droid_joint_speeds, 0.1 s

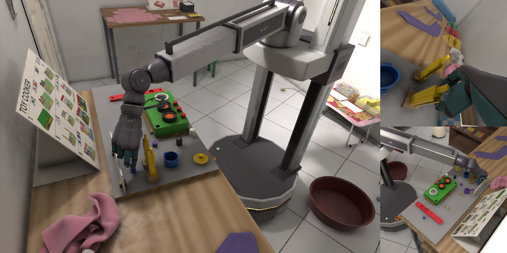R joints -7 84 279 27 -56 -61, 874 175 914, 12 -9 -99, 56 83 0, 24, tips 15 28 122, 24 67 123, 6 67 123, -9 31 78, -19 32 70. Torso joints 695. Base. Camera 1080 712 1473, -49 -62 -61, -81 59 4

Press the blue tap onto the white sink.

[0.00, -0.03, 0.002, 0.01, 0.02, -0.02, 0.74, 0.000, 0.000, 0.000, 0.000, 0.000, 0.000, 0.000, 0.000, 0.000, 0.000, 0.000, 0.000, 0.000, 0.000, 0.000, 0.000, 0.000, 0.000, 0.00]
